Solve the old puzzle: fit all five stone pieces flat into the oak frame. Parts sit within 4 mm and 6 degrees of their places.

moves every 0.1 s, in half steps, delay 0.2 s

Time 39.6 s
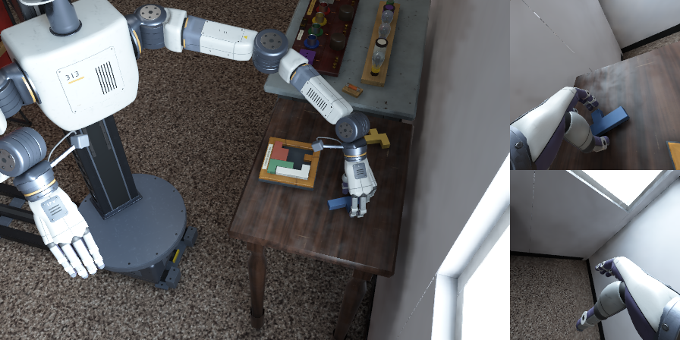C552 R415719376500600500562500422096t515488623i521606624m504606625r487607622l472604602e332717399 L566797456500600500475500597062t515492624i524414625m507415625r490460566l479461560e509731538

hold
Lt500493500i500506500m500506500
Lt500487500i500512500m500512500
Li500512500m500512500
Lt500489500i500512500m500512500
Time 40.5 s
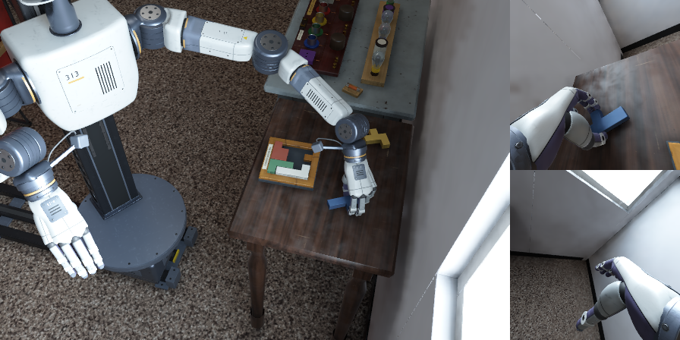C552 R415718377500600500562500422096t515488623i521606624m504606625r487607622l472604602e332717399 L566797456500600500475500597043t515484625i524426626m507426626r490460566l479461560e509731538

L500496500t501485498i499508499m500508498r500500497
L500476500i499509499m500509498r500500497l501499498
L497452505t501485497l500500498e507466516
L477442530499508502500r500500497l500500498
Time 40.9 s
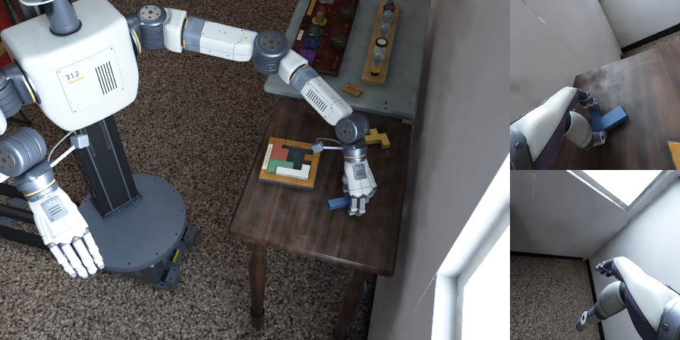C552 R415718377500600500562500422096t515488623i521606624m504606625r487607622l472604602e332717399 L566797456500600500475500597042t515482624i523425625m506425625r490460563l479461557e509731538

L454446559499518502500r500500497l500500498
L439470584499526502500
L430486595499530502500r500499497l500499498
L426498600501530503500e487494616
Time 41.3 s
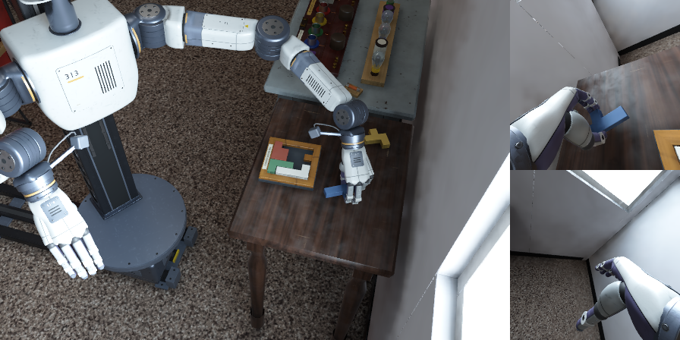C552 R415719376500600500562500422096t515488623i521606624m504606625r487607622l472604602e331717399 L562787462500600500481500598042t515483624i523425626m506425625r490460560l479460554e510725549

L425498599501530503500e478494611
L425498599499532502500r499499499l500499498e474494604
L427502596500530504500
L441508581500526504500
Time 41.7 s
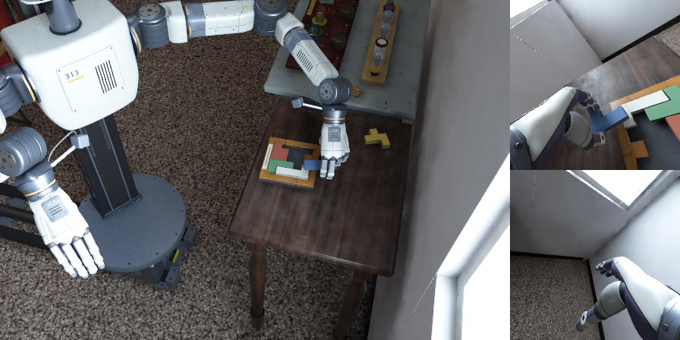C552 R416719377500600500562500422096t515488623i521606624m504606625r487607622l472604602e331717399 L547786482499600500502500600042t515483624i523425626m506425625r490459557l479459552e508723574

L456514560501520503500m500507498r500498499
L477510530
hold
hold
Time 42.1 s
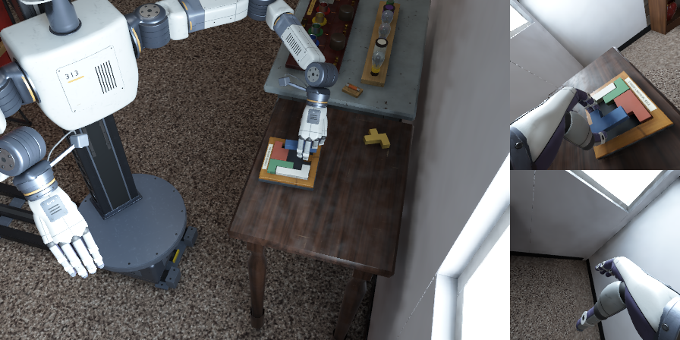C552 R415718377500600500562500422096t515488623i521606624m504606625r487607622l472604602e332717399 L534787500498600500521501598042t515483624i523425626m506425625r490457556l478458551e502723591

L500500500
hold
hold
hold
L502502501500502500500
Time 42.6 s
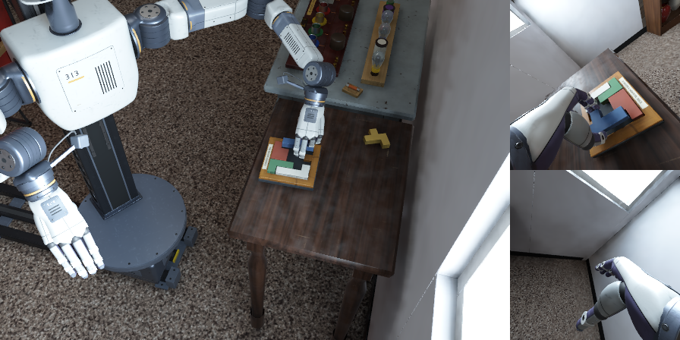C552 R415718377500600500562500422096t515488623i521606624m504606625r487607622l472604602e332717399 L533788500498600500521501598042t515483624i523425626m507425625r490457556l478458551e502723591

L502504504501504503500
L502508504501504503500
L500510500
L500512500
L498510499500498500500
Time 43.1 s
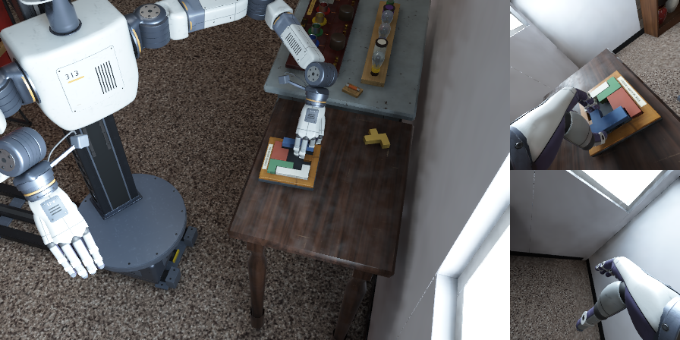C552 R415718377500600500562500422096t515488623i521606624m504606625r487607622l472604602e332717399 L534789501497600500523501597042t515483624i523425626m507425625r490457556l478458551e502723590

L497510501
L497510501500498500500
L500510500
L501508498
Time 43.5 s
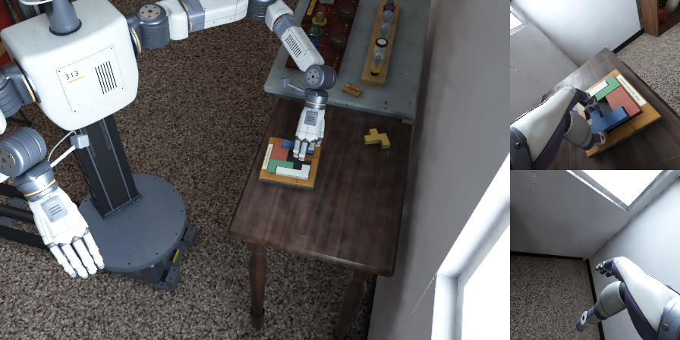C552 R415718377500600500562500422096t515488623i521606624m504606625r487607622l472604602e332717399 L533791500497600500523501597042t515483624i523425626m507425625r490457556l478458551e502723590

L502506501
L502504501
hold
Lt499485497i500508498
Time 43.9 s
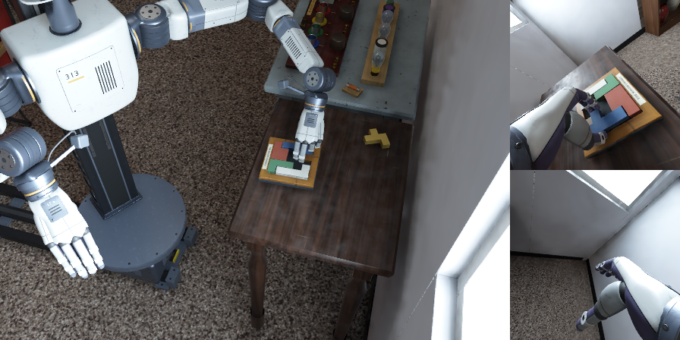C552 R415718377500600500562500422096t515488623i521606624m504606625r487607622l472604602e332717399 L533793500497600500522501598042t515482624i523425626m507425625r490457556l478458551e502724590

hold
hold
hold
Lt500491499i500504500m500505499
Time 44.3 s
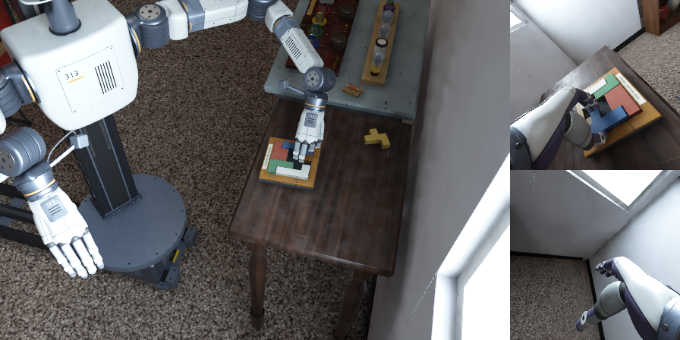C552 R415718377500600500562500422096t515488623i521606624m504606625r487607622l472604602e332717399 L533793500497600500522501598042t515482624i524425625m507425625r490457556l478458551e502724590

Lt500498500i500501500m500501500
Lt500502500i500498500m500498500
Lt500504500i500497500m500496500
L501500503t500508500i500493500m500492500r500501501l500501501
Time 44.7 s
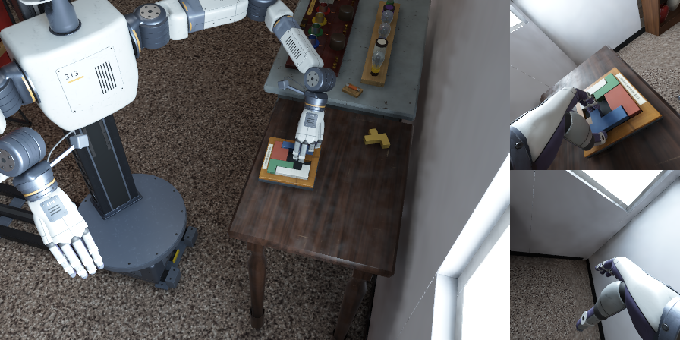C552 R415718377500600500562500422096t515488623i521606624m504606625r487607622l472604602e332717399 L533793500497600500522501598043t516483624i524424626m507425626r490457556l478458551e502724590

L501496503t499512500i499491500m500491500r500501502
L507476504t499511500r500502506l500501504
L519458507501496498500t500504500i500497500r500501504l501501504
L557460519499488494500t500499500m499500500r500501506l501501506
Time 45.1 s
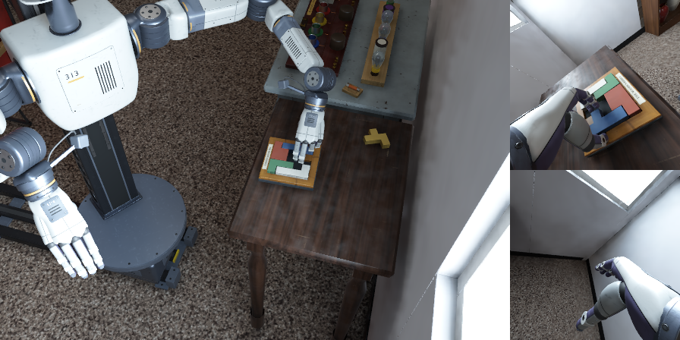C552 R415718377500600500562500422096t515488623i521606624m504606625r487607622l472604602e332717399 L534793501497600500522501598057t515490624i524418626m507417626r490458557l478459551e502724590

L590476532498480492500r500501505
L613490542499476490500t500498500l500500503
L617496542500474488500l500500502
L619498540500474488500r500500501e512498477
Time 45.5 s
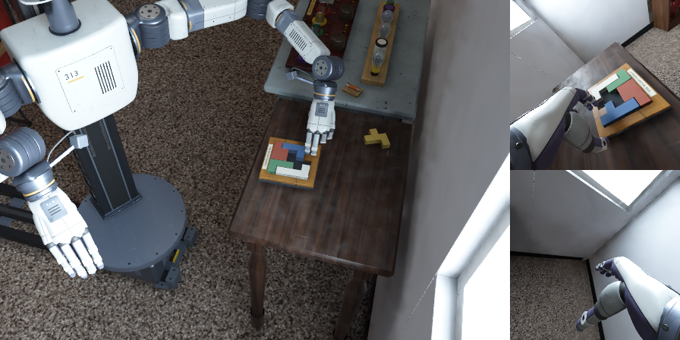C552 R415718377500600500562500422096t515488623i521606624m504606625r487607622l472604602e332717399 L544785504500600499514501599064t515493624i524414626m506414626r490459564l479461557e502723591

L617500542501474487500e517498466
L616508541501476487500e517506457
L610518539502480489500e522512441
L592528531501486494500
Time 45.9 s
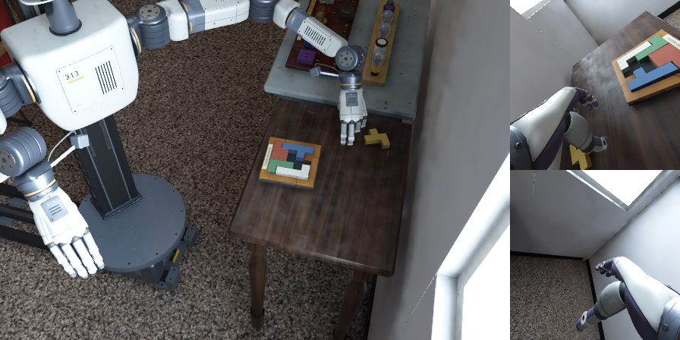C552 R415718377500600500562500422096t515488623i521606624m504606625r487607622l472604602e332717399 L569785513508600500496500600063t515492624i524414626m506415626r490460566l478461559e504723586

L571528523501492494500
L538520511500496496500
hold
L502500501
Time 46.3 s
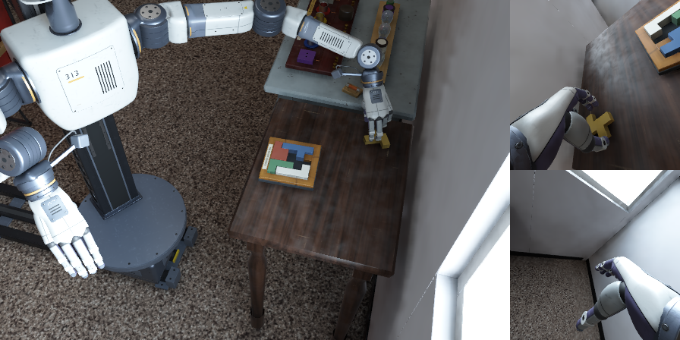C552 R416718377500600500562500422096t515488623i521606624m504606625r487607622l472604602e332717399 L589789520513599502485500599063t515492624i524414626m506415626r490460566l478461559e508727573

hold
hold
hold
L502516501
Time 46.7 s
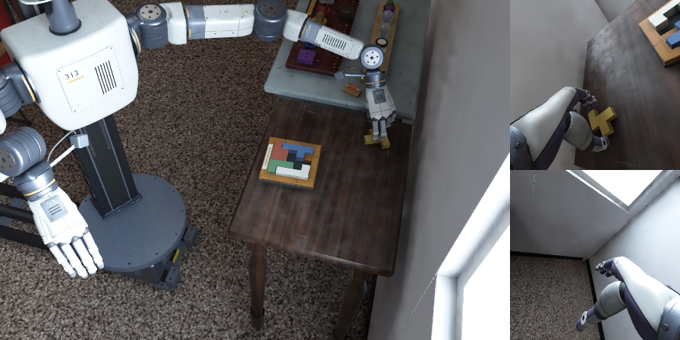C552 R415718377500600500562500422096t515488623i521606624m504606625r487607622l472604602e332717399 L591790521514599502484500599063t515492624i524414626m506415626r490460566l478461559e509728571

L501532503
L501538503
L502530501
L500516500
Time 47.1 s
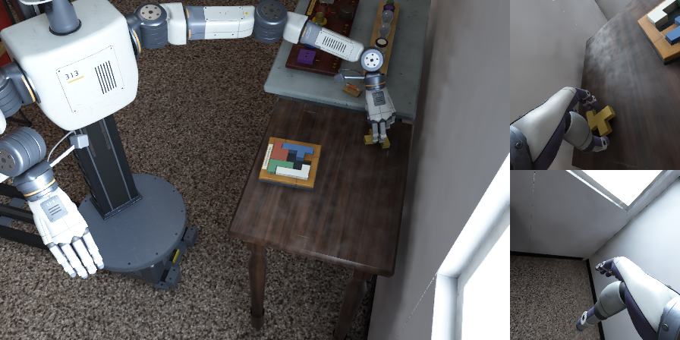C552 R415718377500600500562500422096t515488623i521606624m504606625r487607622l472604602e332717399 L591793521514599502484500599063t515492624i524414626m506415626r490460566l478461559e509729569

L498506499
hold
hold
Lt500493500i500506500m500506500
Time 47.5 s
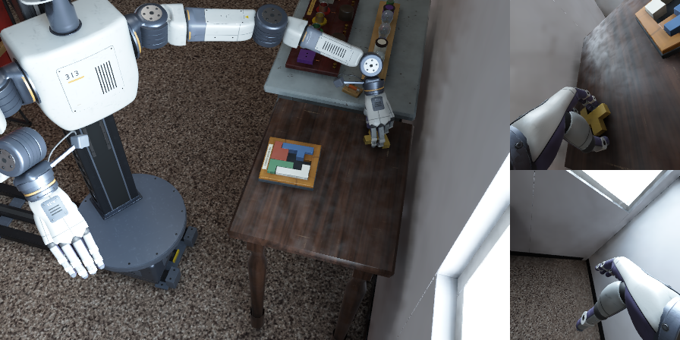C552 R415718377500600500562500422096t515488623i521606624m504606625r487607622l472604602e332717399 L591797521514599502484500599063t515492624i524414626m506415626r490460566l478461559e509731568

Lt500487500i500512500m500512500
Lt500488500i500512500m500512500
Lt500489500i499512500m500512500
Lt500500499i499501500m500501499
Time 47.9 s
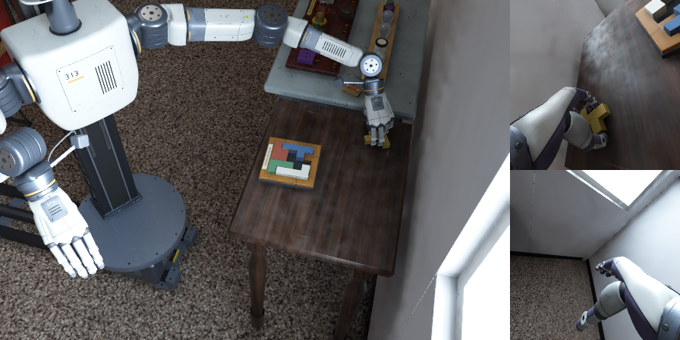C552 R415718377500600500562500422096t515488623i521606624m504606625r487607622l472604602e332717399 L591797521514599502484500599046t515484624i524423626m506423626r490460566l478461559e509731568

Lt500493499i499502499m500503498r500500499l500500499
Lt501487498i499504499m500504498r500500497l501500497
Lt501485498i500506499m500506498
L500494500t501485498i500508499m500508498r500500497
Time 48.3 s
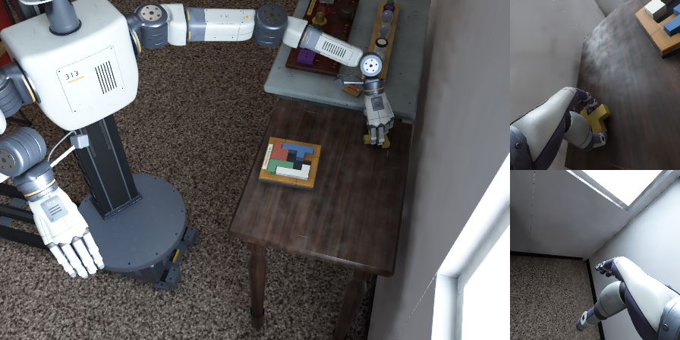C552 R415718377500600500562500422096t515488623i521606624m504606625r487607622l472604602e332717399 L591797521514599502484500599043t515484624i524425626m506425625r490460565l478461559e509731568

L500472500r500500497l501500498
L499450497500496500500l500500498
L486442492502480501500t501485497r500500497l500500498
L472450485503464499500r500500497l500500498
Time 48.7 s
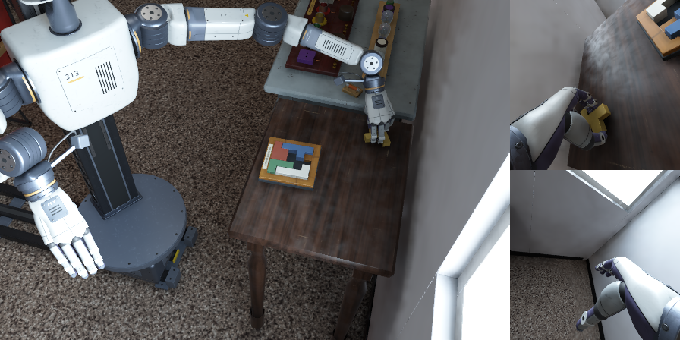C552 R416719377500600500562500422096t515488623i521606624m504606625r487607622l472604602e332717399 L591794521514599502484500599042t515483624i524426626m506425625r490460562l479461556e509730569

L462470481501452498500
Re499500502 L460488478498446499500r500499497l500499498e482472555
L459498475497444501500
L459500472497444501500
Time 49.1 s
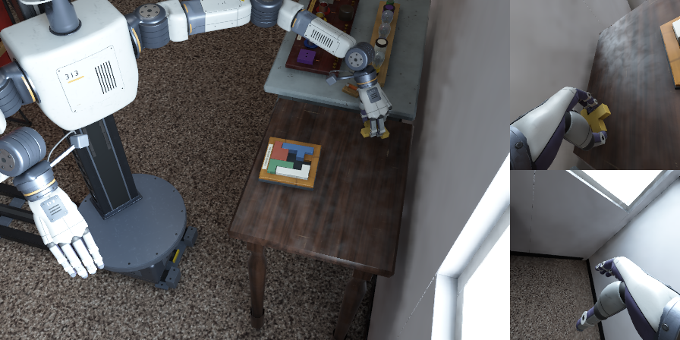C552 R415718377500600500562500422096t515488623i521606624m504606625r487607622l472604602e332717399 L584786518513599508454499589042t515483624i524425626m506425625r490460558l479460553e505722584

L459500475500444500500
L457498474500442500500r499499499l500499499
L457498474500438500500
L457498474501436498500
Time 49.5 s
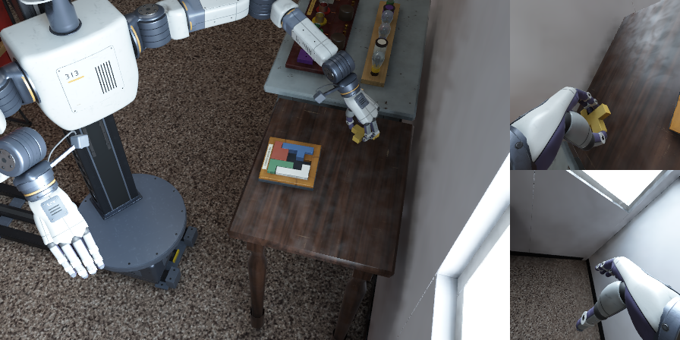C552 R415718377500600500562500422096t515488623i521606624m504606625r487607622l472604602e332717399 L576786513509599511426499568042t515483624i524425626m506425625r490459557l479459552e504720587

L457498474501436498500r500498499
L457498474500436500500e515492453
L457500474500436500500e519490443
L457498474500438500500e518492436
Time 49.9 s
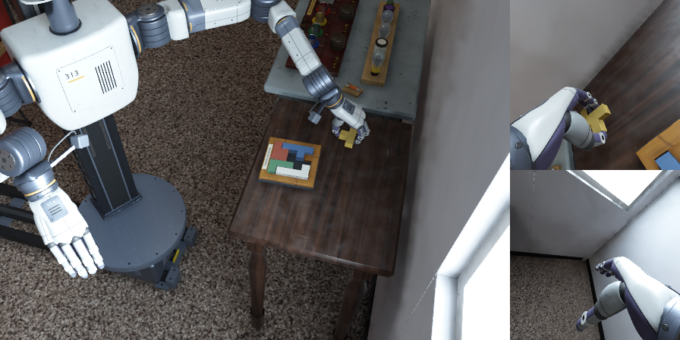C552 R415718377500600500562500422096t515488623i521606624m504606625r487607622l472604602e332717399 L566786507503599514403500523042t515483624i524425626m506425625r490457556l478459551e506719581

L456500473500438500500e517492431
L455500474502436501500e514496431
L456500475502436501500e512500427
L455502474502436501500e510504424
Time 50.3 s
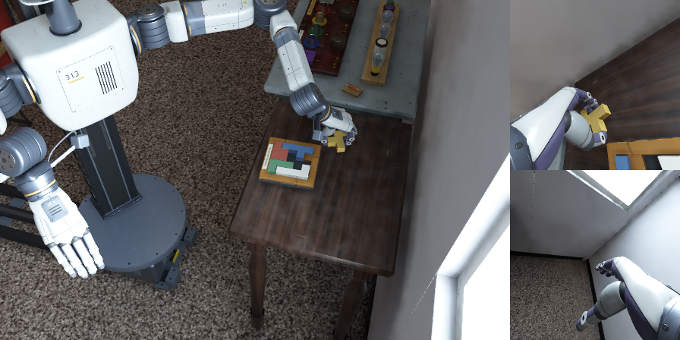C552 R415718377500600500562500422096t515488623i521606624m504606625r487607622l472604602e332717399 L558786503499599514401501485042t515483624i524425626m506425625r490457556l478459551e509718571

L456500475502438501500e505504430
L456500475501438503500e504508429
L456500475501438503500e500510434
L455500474502438501500e497502437
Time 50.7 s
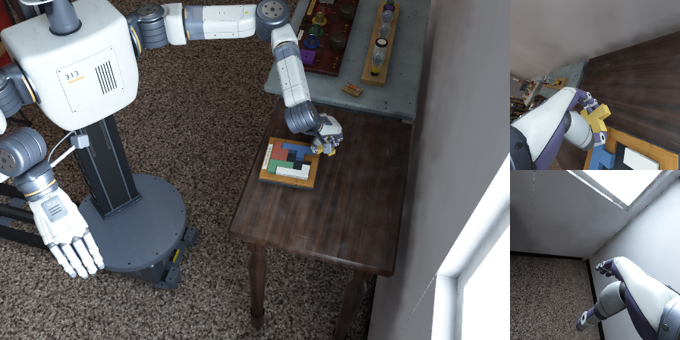C552 R415719377500600500562500422096t515488623i521606624m504606625r487607622l472604602e332717399 L548785497492599513418501443042t515483624i524425626m506425625r490457556l478459551e511718557

L456500475500440500500e495484440
L456498475500440500500e493474439
L460502478502444501500e490476447
L468510483502454501500e491486457
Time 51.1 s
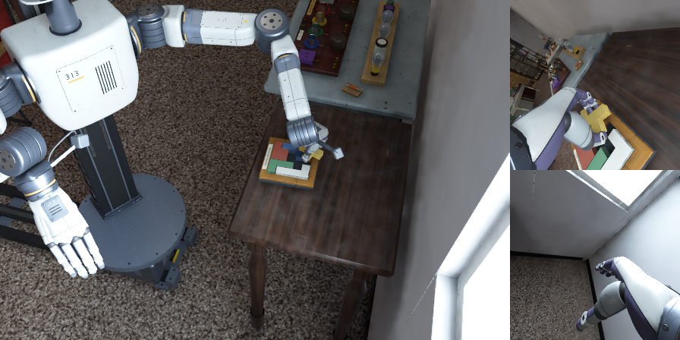C552 R416718377500600500562500422096t515488623i521606624m504606625r487607622l472604602e332717399 L539786492487599508451500413042t515483624i524425626m506425625r490457556l478459551e510718544

L479512489499468502500e495494474
Le498496492
L497502501500496500500
hold
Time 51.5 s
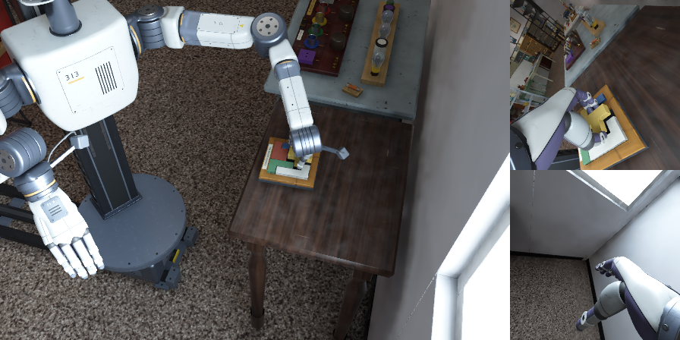C552 R416718376500600500562500422096t515488623i521606624m504606625r487607622l472604602e332717399 L533788489484599504478500402042t515483624i524425626m506425625r490457556l478459551e508715535

L498500499
hold
hold
hold
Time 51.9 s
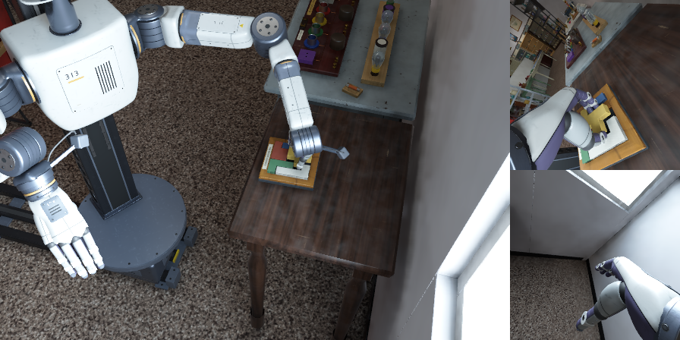C552 R415718377500600500562500422096t515488623i521606624m504606625r487607622l472604602e332717399 L533788489485599504479501402042t515483624i524425626m506425625r490457556l478459551e508715535

L500502500
L498506499
L497510498
L497510498501498498500
L498508499
L500504500500502500500
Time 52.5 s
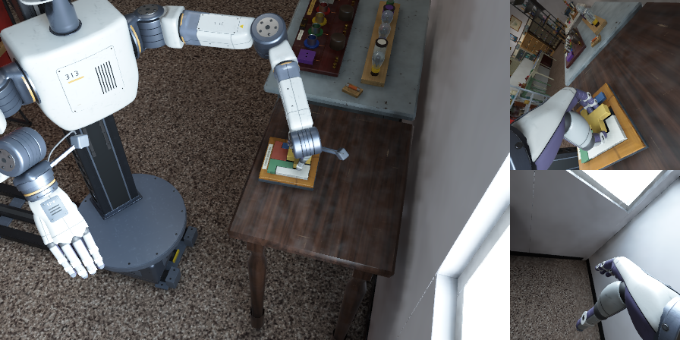C552 R415718377500600500562500422096t515488623i521606624m504606625r487607622l472604602e332717399 L532789488485599504479501402042t515483624i524425626m506425625r490457556l478459551e508715534

L500502500
L500504500500502500500
L500506500
hold
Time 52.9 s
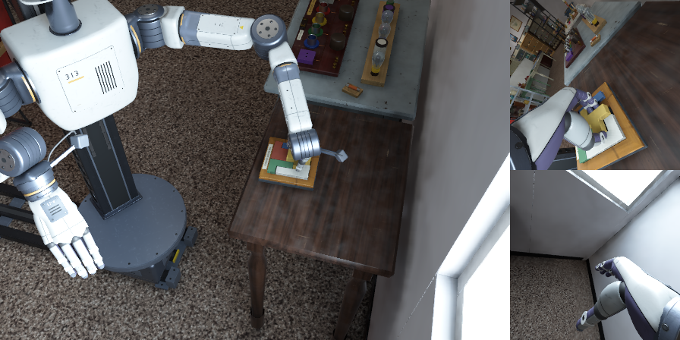C552 R415718377500600500562500422096t515488623i521606624m504606625r487607622l472604602e332717399 L532790488485599504478501402042t515482624i524425626m506425625r490457556l478459551e508716534

hold
Lt501486498
Lt500493499i500504499m500503499
Lt500501500i500499500m500499500
L500502500t500502500i500497500m500498500
Lt500504500i500495500m500496500
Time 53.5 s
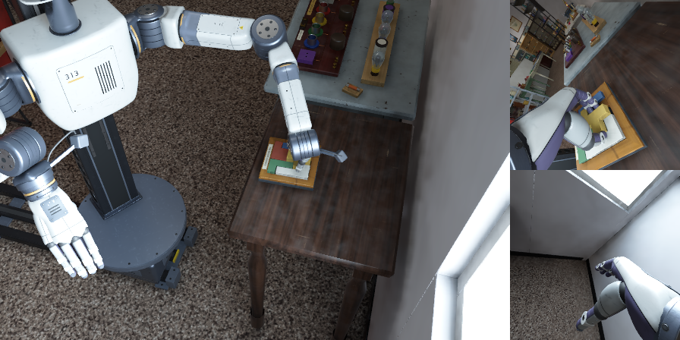C552 R415718377500600500562500422096t515488623i521606624m504606625r487607622l472604602e332717399 L532790488485599505478501402043t515483624i524425625m506425625r490457556l478459551e508716534

L500500500t500511500i500487500m500488500r500502502l500501501
L500496500t500520500i499479499m500483500r500501504l500501503
L497478501t500520499i499482499m500487500r500502507l501503504
L491458506t500508500i499493500l501501505
